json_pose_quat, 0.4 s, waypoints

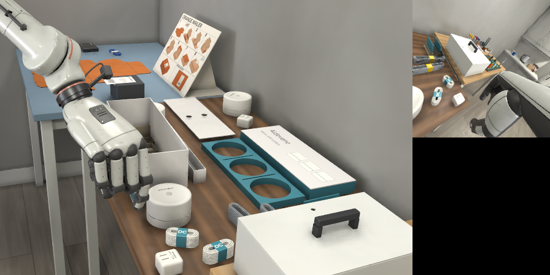R 471 -497 175, 4 -5 -100, 48 -87 7, 36, tips 21 27 177, 21 106 178, 9 62 105, -14 57 94, -30 55 85. Base. Camera 270 -1279 655, 39 83 -41, 91 -41 5
{"arm": {"position": [0.471, -0.497, 0.175], "rotation": [0.031, 0.968, 0.249, 0.012], "gripper": 0.036, "thumb": [0.021, 0.027, 0.177], "index": [0.021, 0.106, 0.178], "middle": [0.009, 0.062, 0.105], "ring": [-0.014, 0.057, 0.094], "little": [-0.030, 0.055, 0.085]}, "base": [0.000, 0.000, 0.000]}

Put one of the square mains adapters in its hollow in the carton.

{"arm": {"position": [0.556, -0.530, 0.112], "rotation": [0.053, 0.998, 0.031, 0.005], "thumb": [0.022, 0.027, 0.177], "ring": [-0.014, 0.058, 0.094], "little": [-0.030, 0.056, 0.085]}}
